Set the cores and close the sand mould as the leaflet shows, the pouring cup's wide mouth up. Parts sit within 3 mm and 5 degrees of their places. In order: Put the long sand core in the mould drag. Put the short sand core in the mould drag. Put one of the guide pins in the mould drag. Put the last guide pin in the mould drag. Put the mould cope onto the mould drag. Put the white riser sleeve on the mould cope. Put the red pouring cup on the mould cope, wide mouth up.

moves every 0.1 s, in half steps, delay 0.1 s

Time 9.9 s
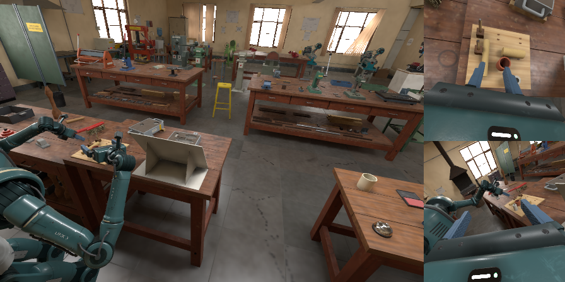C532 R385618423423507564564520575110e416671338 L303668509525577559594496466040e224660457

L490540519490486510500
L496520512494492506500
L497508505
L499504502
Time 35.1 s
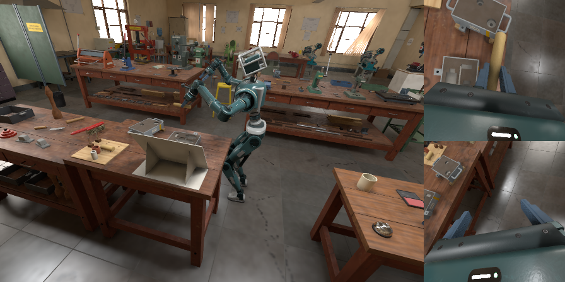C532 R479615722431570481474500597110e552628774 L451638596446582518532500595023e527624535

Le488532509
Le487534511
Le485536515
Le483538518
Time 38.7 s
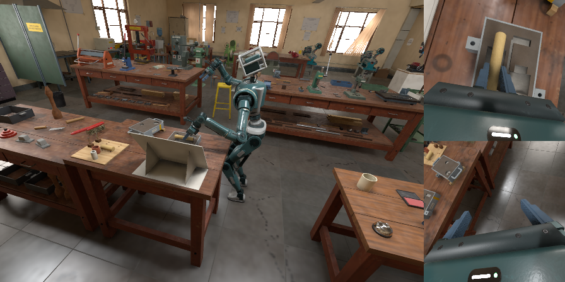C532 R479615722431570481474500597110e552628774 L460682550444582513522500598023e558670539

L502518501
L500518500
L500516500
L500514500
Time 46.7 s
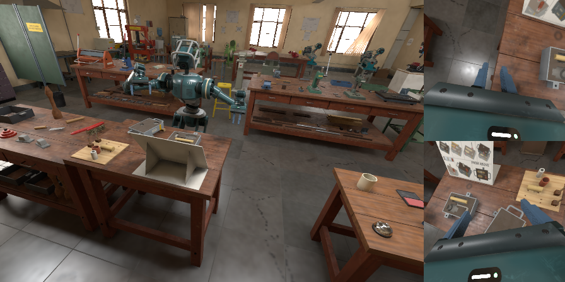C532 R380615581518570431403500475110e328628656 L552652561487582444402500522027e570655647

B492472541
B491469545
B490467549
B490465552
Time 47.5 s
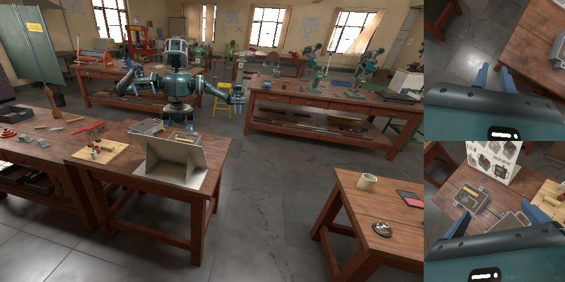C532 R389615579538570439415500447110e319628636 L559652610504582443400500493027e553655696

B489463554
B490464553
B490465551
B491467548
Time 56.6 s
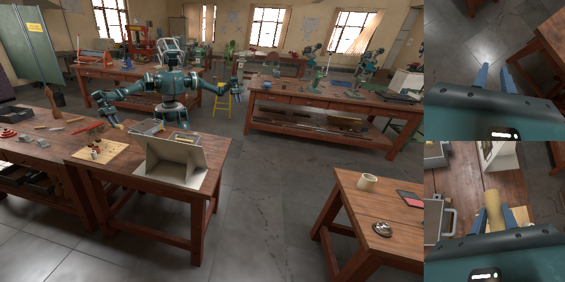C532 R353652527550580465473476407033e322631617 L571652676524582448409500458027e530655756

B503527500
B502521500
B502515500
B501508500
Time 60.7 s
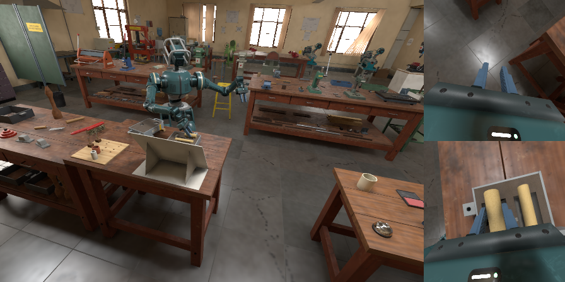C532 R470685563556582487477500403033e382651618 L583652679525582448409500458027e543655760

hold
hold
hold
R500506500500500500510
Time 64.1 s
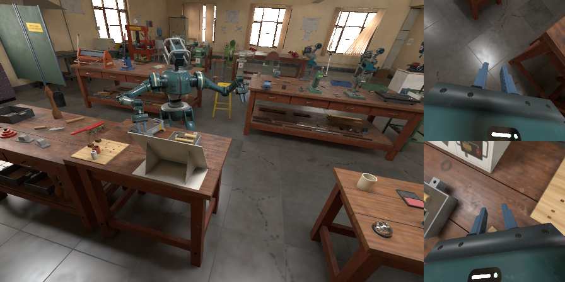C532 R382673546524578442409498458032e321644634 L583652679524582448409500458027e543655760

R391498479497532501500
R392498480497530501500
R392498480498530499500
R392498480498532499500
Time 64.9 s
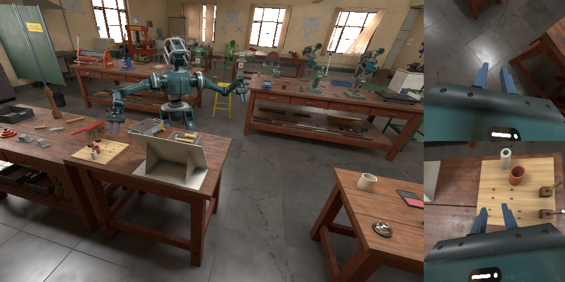C532 R334672538496576435400499505032e310637644 L583652679524582448409500458027e543655760

R391498482498532499500
R395498484498530499500
R412498486497526501500
R431498488497522501500
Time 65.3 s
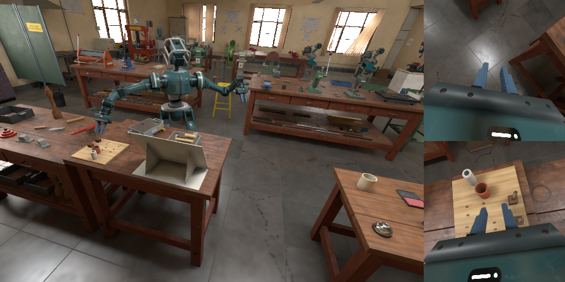C532 R310672535481575437404500528032e310636644 L583652679524582448409500458027e543655760

R456500492500514500500
R477498497500506500500
R491500500499502502500
R496500500499502502500
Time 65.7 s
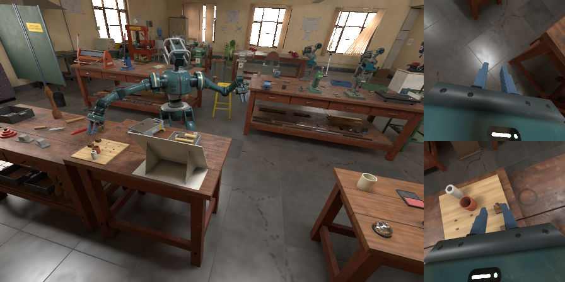C532 R300672533475575438408501539032e312637642 L583652679524582448409500458027e543655760

hold
hold
hold
R489506478
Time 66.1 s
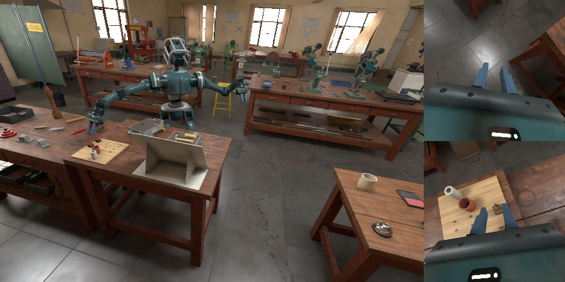C532 R299672533474574438408500539032e312637642 L583652679525582448409500458027e543655760

R481516460
R486532467
R493544487
R496548498
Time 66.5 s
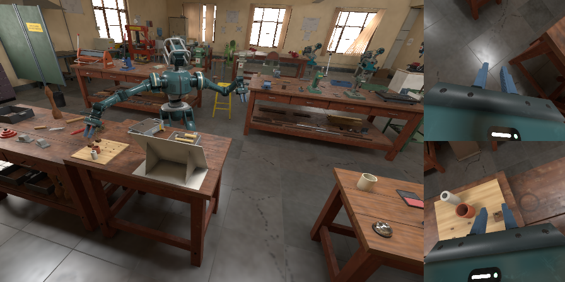C532 R296678527474574439408500539032e318641636 L583652679524582448409500458027e543655760

R500546500
R500532500
R500518500
hold
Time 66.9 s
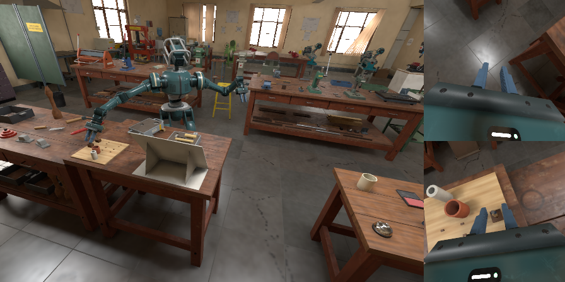C532 R296685527474574438408500539032e319643636 L583652679524582448409500458027e543655760

R500502500
R500500500500500500493
hold
hold
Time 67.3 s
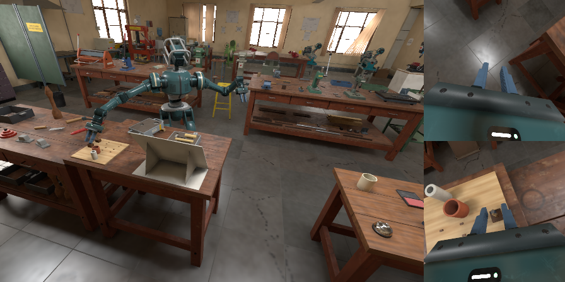C532 R296685527474574438408500539026e319643636 L583652679525582448409500458027e543655760

R500500500500500500493
hold
R500500500500500500493
hold
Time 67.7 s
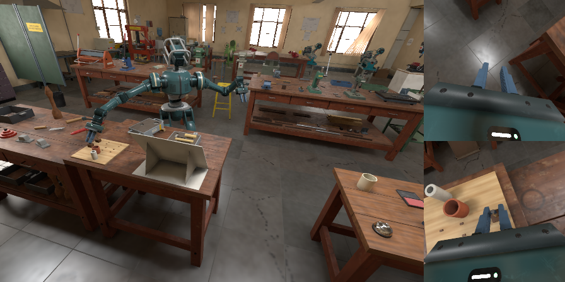C532 R296685527474574438408500539014e319643636 L583652679525582448409500458027e543655760

R500500500500500500496
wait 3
R500500500500500500497
hold
hold
R500466500
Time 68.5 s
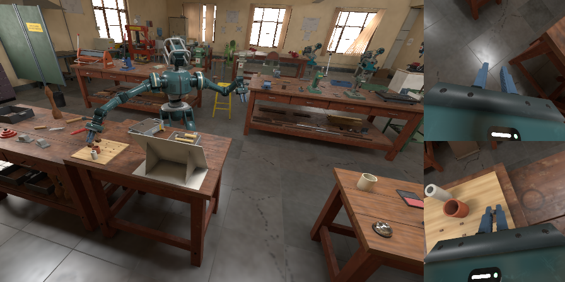C532 R296685527474574438408500539009e319643636 L583652679525582448409500458027e543655760

R506432501
R532426504500494500500
R563442505500488500500
R587466506500486500500
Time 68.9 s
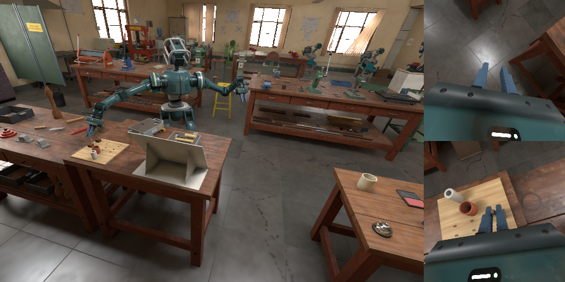C532 R301673528476574438407500537009e317640636 L583652679525582448409500458027e543655760

R604486509500482500500
R611496510500480500500
R611496510501480498500
R611496510501482498500
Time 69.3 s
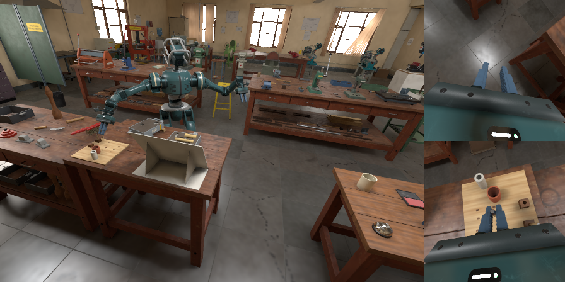C532 R323669529484574435403500524009e316640638 L583652679525582448409500458027e543655760

R612494511500482500500
R612494511500480500500
R611494510500480500500
R611496510501480498500
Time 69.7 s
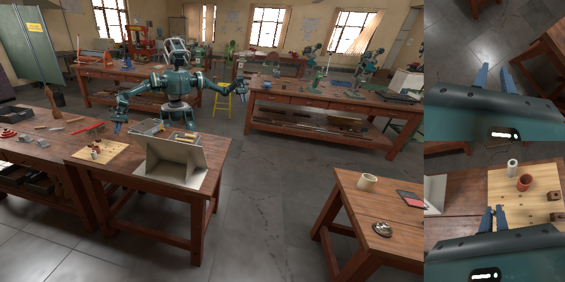C532 R348668531493574433400500510009e319642635 L583652679525582448409500458027e543655760

R611494510501480498500
R612494511500482500500
R611494513500482500500
R610496512500480500500
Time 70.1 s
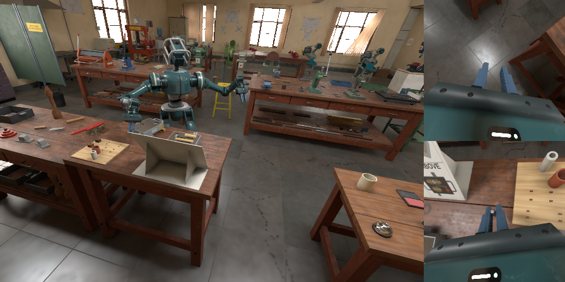C532 R373667534503574433400500496009e327645630 L583652679525582448409500458027e543655760

R611494510500480500500
R612494511501480498500
R611494513499480497500
R611496513498482499500
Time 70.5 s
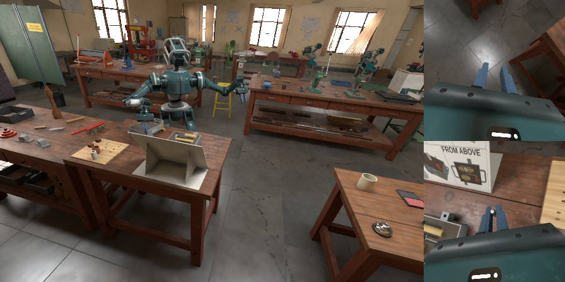C532 R397666536513575435402500481009e338647624 L583652679525582448409500458027e543655760

R610494512500482500500
R610494512500480500500
R610494512500480500500
R607496512500482500500
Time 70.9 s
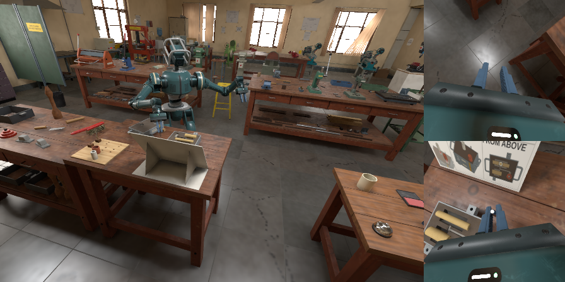C532 R422665538522574437406500467009e352648619 L583652679525582448409500458027e543655760

R596498511500482500500
R563512509498486499500
R528524504499492497500
R506522501501496498500
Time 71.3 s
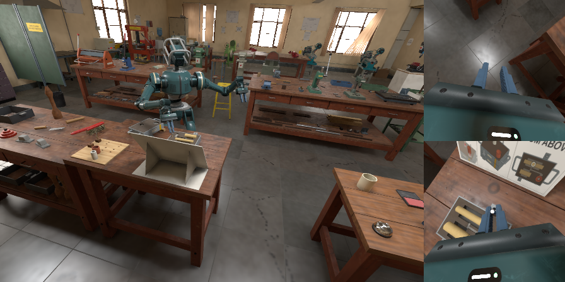C532 R439667540529574440410500456009e365648616 L583652679525582448409500458027e543655760

R502512501
R500506500
hold
hold
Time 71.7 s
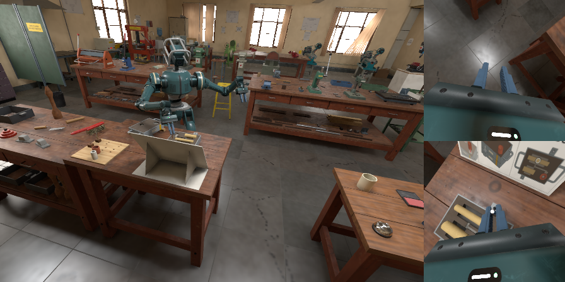C532 R439669540530574440411500455009e365649617 L583652679524582448409500458027e543655760

hold
hold
R510506490
R519514478499500502500
R523516474
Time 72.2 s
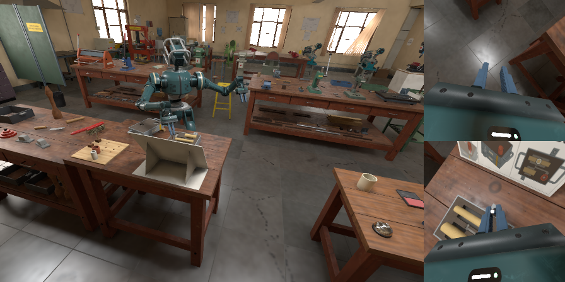C532 R441670538530574440411500455009e366649617 L583652679525582448409500458027e543655760

R520516476
R512514486498500499500
R506514494
R501516498
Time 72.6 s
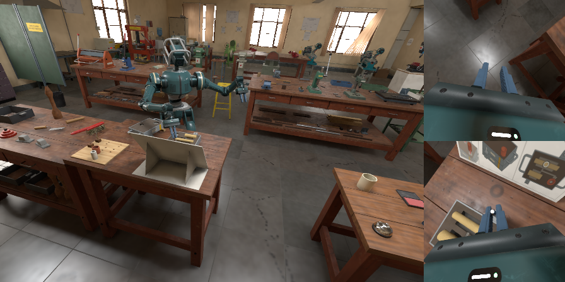C532 R444673534530574440411500455009e373648616 L583652679525582448409500458027e543655760

R500518500
R499524502
R500526500
R500526500
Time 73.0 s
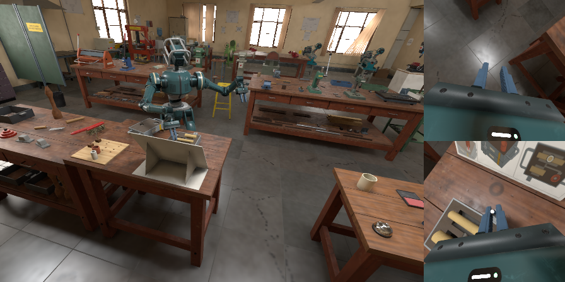C532 R444678534530574440411500455009e373650617 L583652679525582448409500458027e543655760

R500520500
hold
R500502500
hold
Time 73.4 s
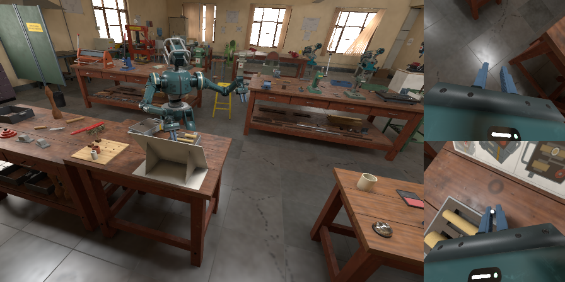C532 R444681534530574440411500455009e373652618 L583652679525582448409500458027e543655760

hold
R500500500500500500515
hold
hold
hold
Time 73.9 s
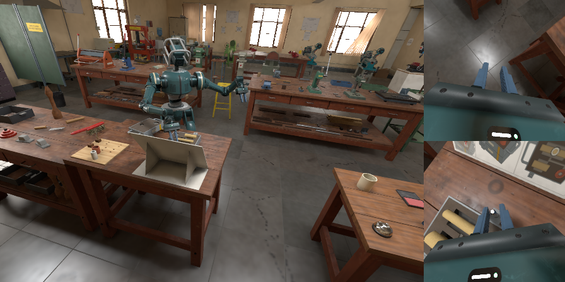C532 R444681534530574440411500455024e373652618 L583652679525582448409500458027e543655760

hold
hold
hold
Re509514505
Re515526510
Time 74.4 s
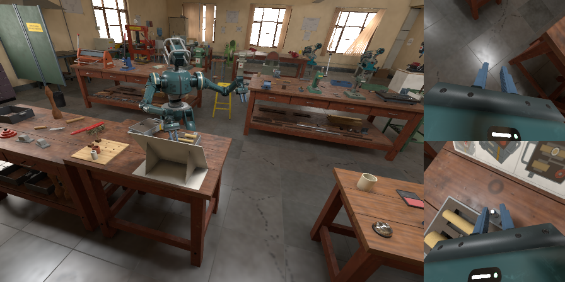C532 R444681534530574440411500455024e373653618 L583652679525582448409500458027e543655760

Re517526511
hold
hold
hold
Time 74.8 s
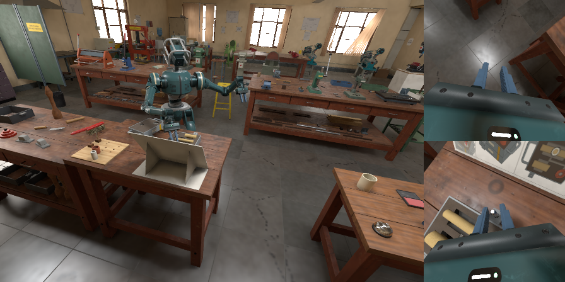C532 R444681534530574440411500455024e376656619 L583652679524582448409500458027e543655760

R498466499
R496432500e503478490
R484414500
R464422503500502500500
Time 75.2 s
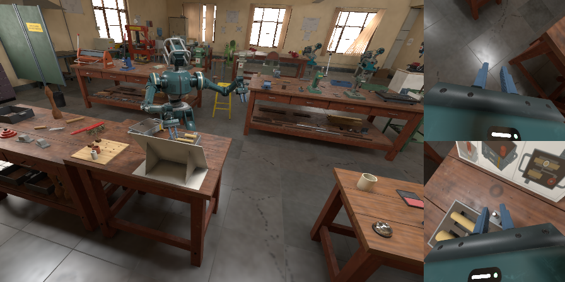C532 R443672534530574440411500455024e376654618 L583652679525582448409500458027e543655760

R432450504502512501500
R408484507504520500500
R396502507504520500500
R391506509503520499508
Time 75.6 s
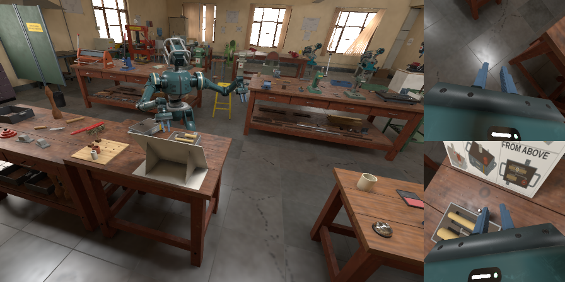C532 R427663536524575438407500464024e366651618 L583652679524582448409500458027e543655760

R391506509502520501500
R392504510504518502500
R392504510504518500500
R392504510504518500500
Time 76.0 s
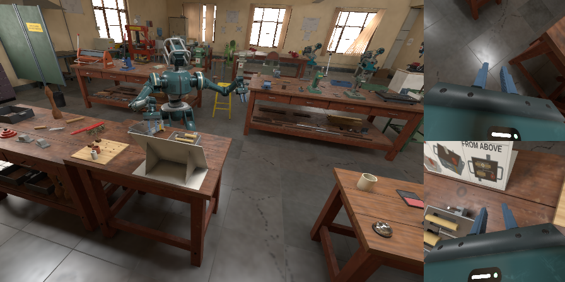C532 R403664538515576437403501478032e350654622 L583652679524582448409500458027e543655760

R392504510504518502500e439502528
R392504510504520502500
R391504509503520499500
R391504509503518499500
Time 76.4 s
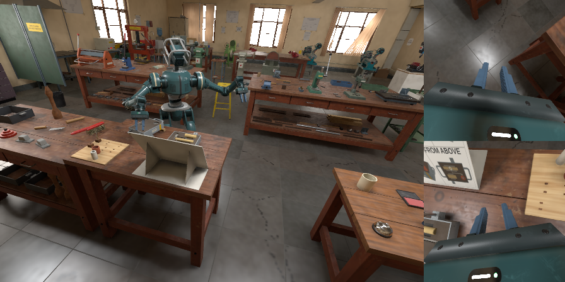C532 R380665540506578437400501492032e335654628 L583652679524582448409500458027e543655760

R391504512504518502500
R391504512504520502500
R392504510503520499500
R392504510503518499500
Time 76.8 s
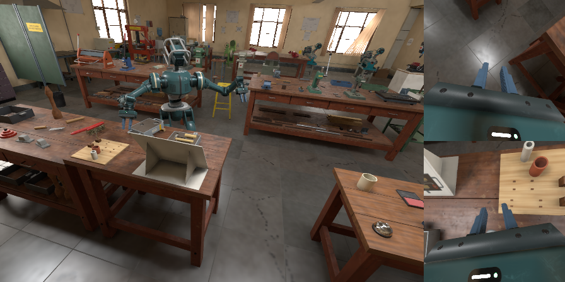C532 R356666543497579438400501506032e322650636 L583652679524582448409500458027e543655760

R391504512504518502500
R391504512504518502500
R391504512504520500500
R391504512503520499500
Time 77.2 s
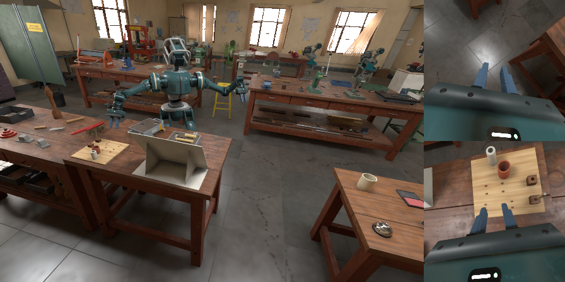C532 R332666546489580441402501520032e312644644 L583652679524582448409500458027e543655760

R391504512502518501500
R396506512504518502500
R416508509503516499500
R440512506502514501500
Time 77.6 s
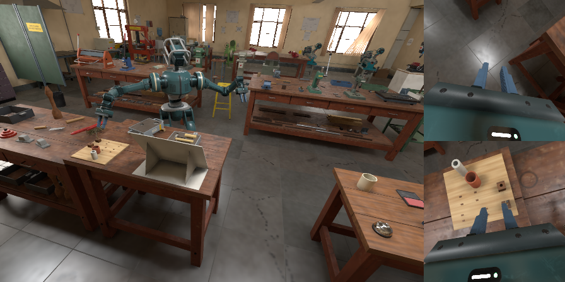C532 R309668548481581445406500534032e305635651 L583652679524582448409500458027e543655760

R466514504502510501500
R487514502
R499508502500502500500
R502504501
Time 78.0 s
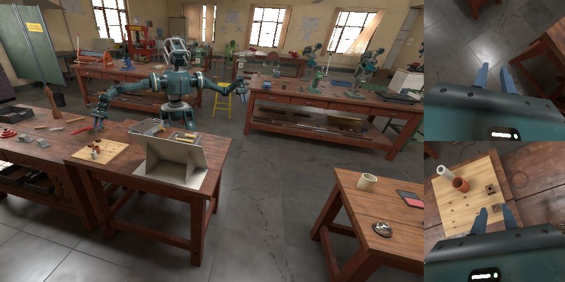C532 R303670549478582447408500539032e304633652 L583652679524582448409500458027e543655760

hold
hold
hold
R493512483
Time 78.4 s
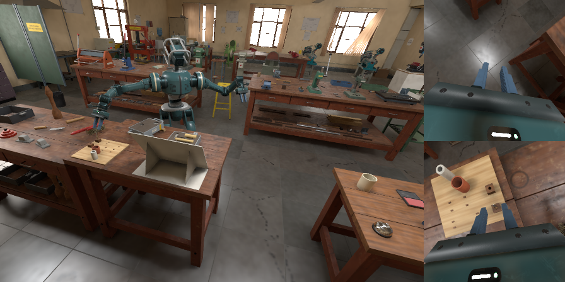C532 R303671549478582447408500539032e304633652 L583652679525582448409500458027e543655760

R489526467
R494542474
R499546490
R500546500
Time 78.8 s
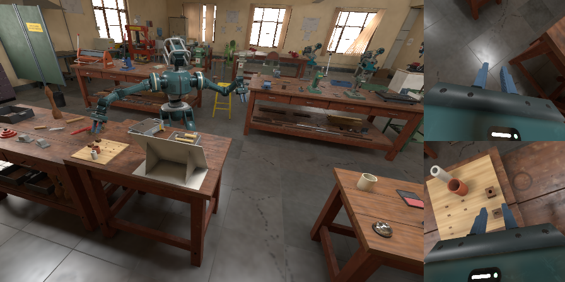C532 R301677544478582447408500539032e308640648 L583652679524582448409500458027e543655760

R500542500
R500530500
R500518500
hold
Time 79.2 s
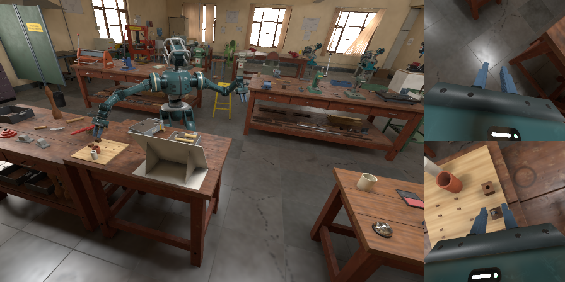C532 R301685544478582447408500539032e308643649 L583652679525582448409500458027e543655760

hold
R500500500502500501493
hold
hold
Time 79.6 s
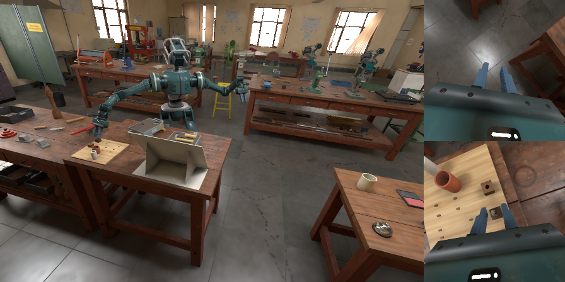C532 R301685544477582448408500539027e309644648 L583652679525582448409500458027e543655760

R499500502500500500493
hold
R500500500498500499493
hold
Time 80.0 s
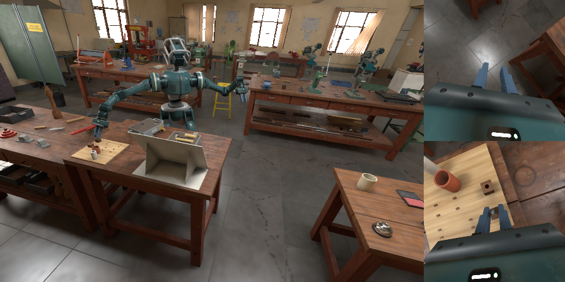C532 R301685544477582447408500539014e309643648 L583652679525582448409500458027e543655760

R500500500500500500496
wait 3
R500500500500500500497
hold
hold
R500464500
